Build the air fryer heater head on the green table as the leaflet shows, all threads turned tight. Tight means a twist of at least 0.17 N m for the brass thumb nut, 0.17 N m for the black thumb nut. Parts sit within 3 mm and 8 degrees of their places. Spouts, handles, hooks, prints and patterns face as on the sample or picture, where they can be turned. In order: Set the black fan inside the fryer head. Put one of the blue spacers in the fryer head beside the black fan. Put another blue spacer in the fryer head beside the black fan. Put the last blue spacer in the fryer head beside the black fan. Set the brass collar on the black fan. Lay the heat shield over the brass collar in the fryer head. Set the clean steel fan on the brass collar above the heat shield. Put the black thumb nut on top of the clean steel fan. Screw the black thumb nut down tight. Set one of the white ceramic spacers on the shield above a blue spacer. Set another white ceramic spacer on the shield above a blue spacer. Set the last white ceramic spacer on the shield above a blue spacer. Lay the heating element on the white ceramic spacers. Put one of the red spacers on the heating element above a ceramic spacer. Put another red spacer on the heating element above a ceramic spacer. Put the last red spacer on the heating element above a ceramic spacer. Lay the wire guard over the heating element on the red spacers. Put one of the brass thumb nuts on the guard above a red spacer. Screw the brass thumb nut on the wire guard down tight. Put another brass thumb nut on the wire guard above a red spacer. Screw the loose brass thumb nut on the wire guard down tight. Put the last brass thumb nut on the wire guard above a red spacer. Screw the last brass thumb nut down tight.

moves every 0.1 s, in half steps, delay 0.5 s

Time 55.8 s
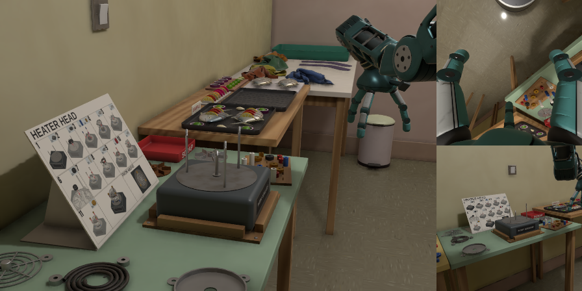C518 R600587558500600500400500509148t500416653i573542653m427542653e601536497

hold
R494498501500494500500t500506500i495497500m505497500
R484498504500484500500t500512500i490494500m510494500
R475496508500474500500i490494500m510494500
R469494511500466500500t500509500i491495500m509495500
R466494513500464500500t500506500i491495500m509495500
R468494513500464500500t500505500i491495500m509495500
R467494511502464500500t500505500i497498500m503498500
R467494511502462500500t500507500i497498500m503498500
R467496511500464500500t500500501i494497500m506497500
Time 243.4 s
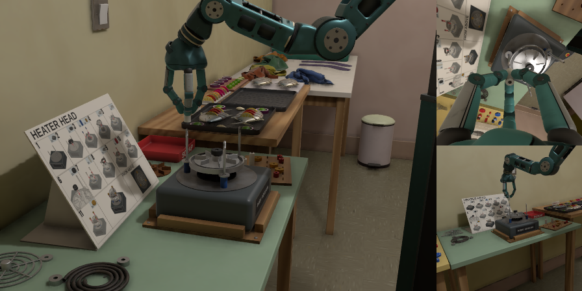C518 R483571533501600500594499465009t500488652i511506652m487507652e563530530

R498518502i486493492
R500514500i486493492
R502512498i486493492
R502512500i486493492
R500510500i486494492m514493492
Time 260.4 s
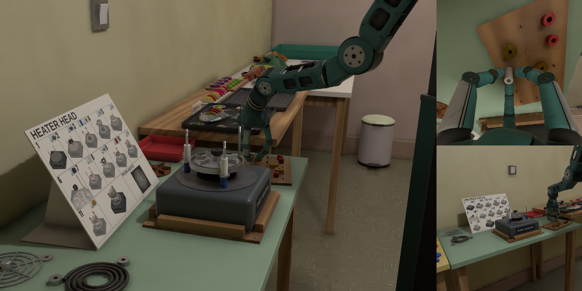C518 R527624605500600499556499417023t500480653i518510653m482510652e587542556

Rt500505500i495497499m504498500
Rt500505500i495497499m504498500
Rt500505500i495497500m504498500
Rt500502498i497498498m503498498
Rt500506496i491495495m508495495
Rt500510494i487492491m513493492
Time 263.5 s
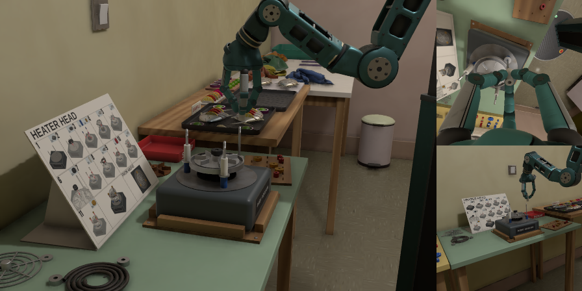C518 R515572543500600500589500455009t500488652i511506652m487507652e589546534

R499518508t500509496i487494493m514492492
R501520506i487494493
R501518504i487494493
R500516500i487494493
R500514500i487494493
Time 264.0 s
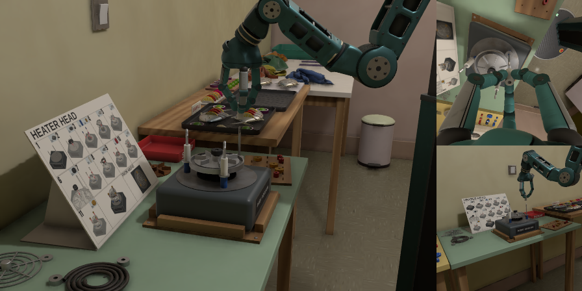C518 R515571540500600500590500456009t500488652i511506652m487507652e588545533

R500512500i487494493
R500510500i487494493
Ri487494493
R500502500i487494493
Ri487494493
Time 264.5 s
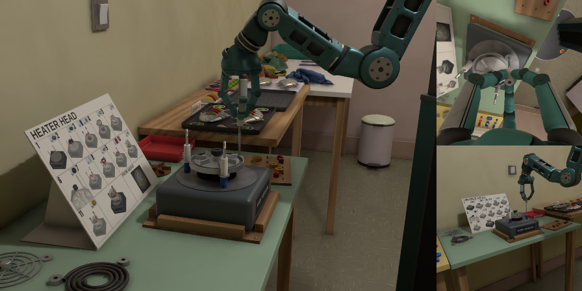C518 R515576541500600500590500456009t500488652i511506652m487507652e590546533

Ri487494493
R500502500i487494493
R500522500i487495493
R500544500i487495493
R502560500i487495493
R502566500i487495493
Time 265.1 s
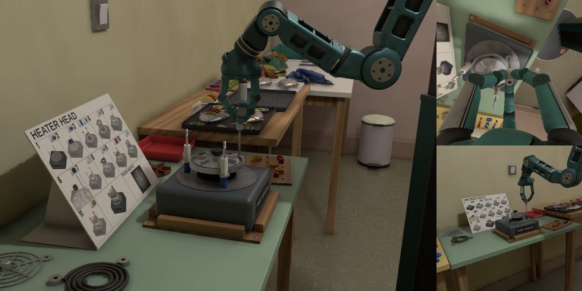C518 R514578541500600500590500456009t500488652i511506652m487507652e591546533

R500558500i487495493
R500544500i487495493
R500524500i487495493
Ri487495493
Ri487495493
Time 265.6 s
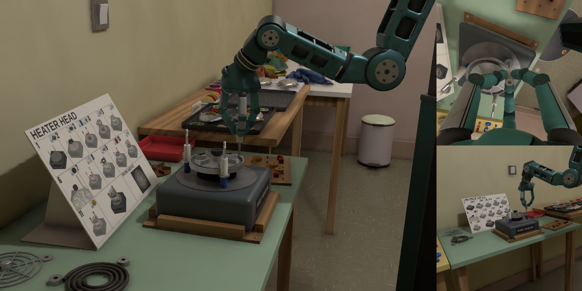C518 R515588541500600500590500456009t500488652i511506652m487507652e593547533

Ri487495493
Rt500507497i490496495m511493494
Rt500502499i497499498m504498498
R500498500t500499500i501500500m499500500
R500496500t500499500m499501500
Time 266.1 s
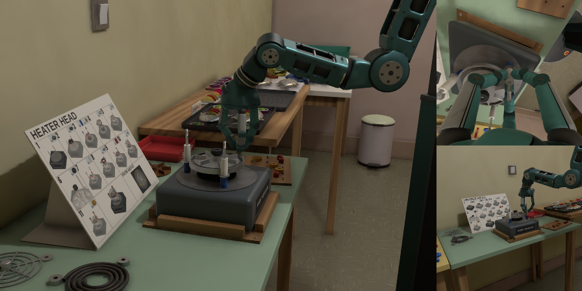C518 R515595541500600500590500456009t500488652i511506652m487507652e596548533

R500492500t500498500i501501500m498501500
R500480500t500498500i502501500m498501500
R500468500t500495500i504503500m496502500
R500450500
R500440500t500496500m499501500
R500448500i502501500
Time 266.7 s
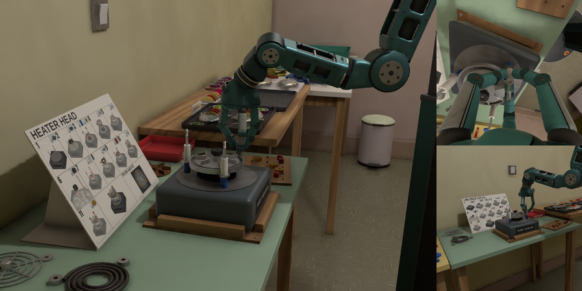C518 R515595541500600500590500456013t500486652i512507652m486508652e596548533

R500462500
R500480500
hold
hold
hold
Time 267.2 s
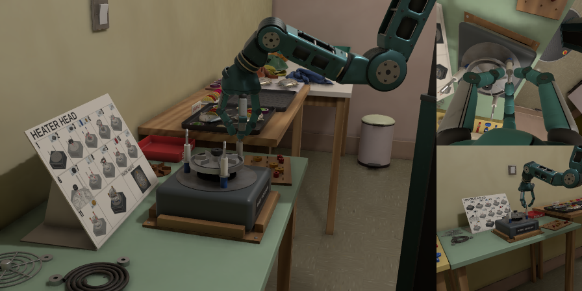C518 R515585541500600500590500456022t500481652i516509652m482510652e594547533

Rt500495502i504502502m496502502
Rt500473505i523513505m477514505
Rt500443501i551530500m448530500
Rt500431489i566538487m436537489
Rt500439479i558533480m443533480
Rt500463480
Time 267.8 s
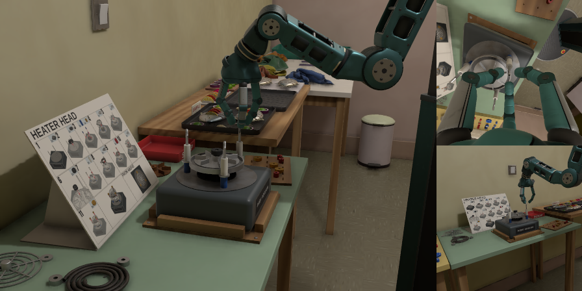C518 R515580541500600500590500456023t500480652i517510652m483510652e592547533

hold
hold
Rt500496496
Rt500499498
B500500500
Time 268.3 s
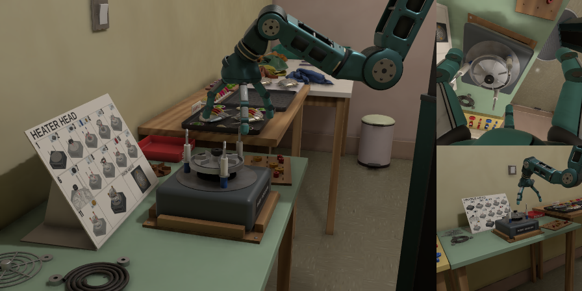C518 R515580541500600500590500456148t500402643i586549644m415549645e592547533

B504500501
B513500504
B525500511
B535501521
R491504493 B545502528
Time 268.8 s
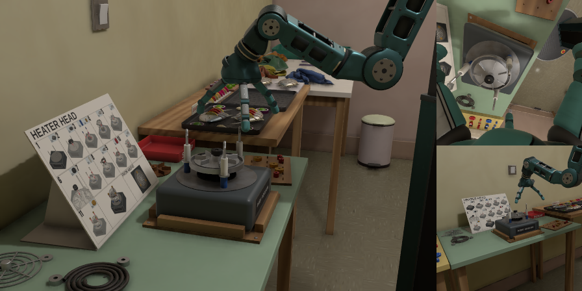C518 R515580541500600500590500456148t500393636i595555638m406554638e592547533

B553503530
B560503530
B564504530
B568504529
B569504527
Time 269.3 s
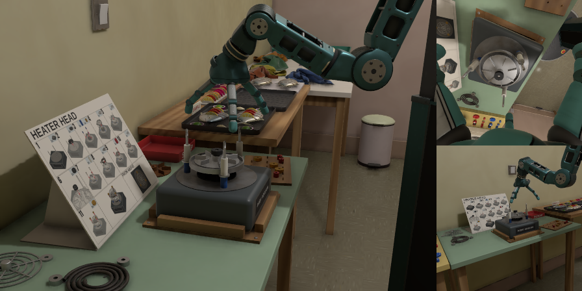C518 R505580536500600499590500456148t500392635i595555638m406554638e584547529

B569504524
B566504523
B562504520
B556503516
B548503512
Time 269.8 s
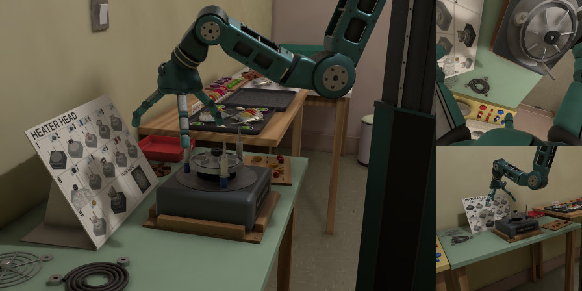C518 R478580506500600500594500465148t500392635i595555638m406554638e558547508

B539503509
B529502506
B519502500
hold
hold
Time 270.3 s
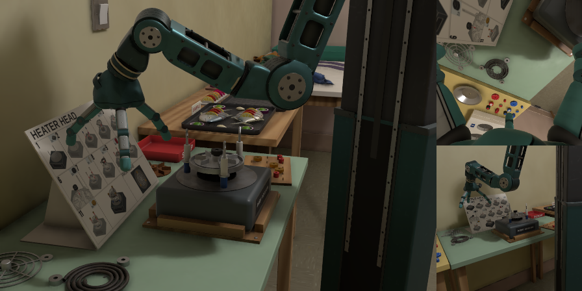C518 R453580475500600500596500473148t500392635i595555638m406554638e533547484

hold
hold
hold
hold
hold
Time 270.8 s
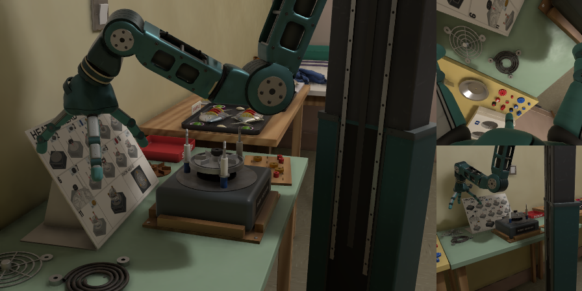C518 R445580466500600500597500474148t500392635i595555638m406554638e523547474

hold
hold
R503514490500496500500t500503503i497498501m502499501 B500500500
R502532475500494500500t500505504i495497502m504497502
R503552463500490500500t500505504
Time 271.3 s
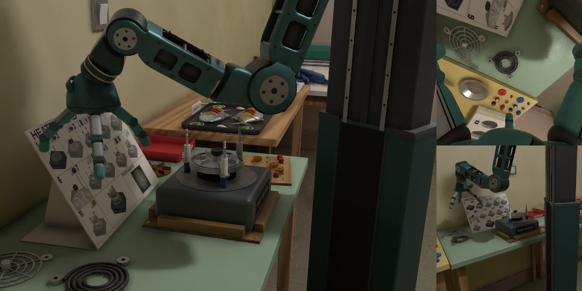C518 R446580466500600500597500475148t500392635i595555638m406554638e523547474

R502564455500488500500t500504504i496497503m505497503
R502576455500484500500
R502584457500484502500t500499499i498499501m502499501
R503588463500484502500t500503501i494496504m506496504
R502590469500484500500t500501501i499500500m500500501
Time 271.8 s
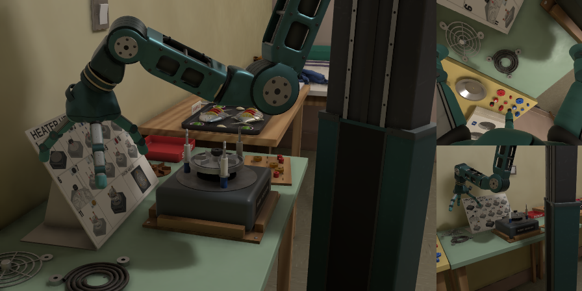C518 R446584463500600500597500477148t500395638i591552640m409553639e524547474

R501584478498484500500
R500574486498486502500m498501499
R501554492498490502500
R501536496500494500500
R500518500
